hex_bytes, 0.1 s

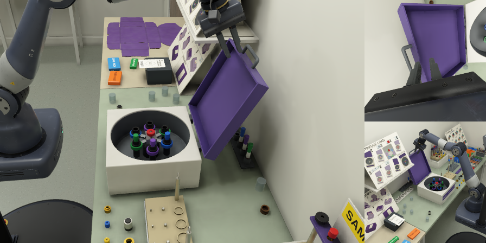R 160 396 839, 45 89 -2, -88 44 -17, 23. Base. Camera 792, 3 61 79, 100 -6 0

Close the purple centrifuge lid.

81074780381B7B3830CB3800800800
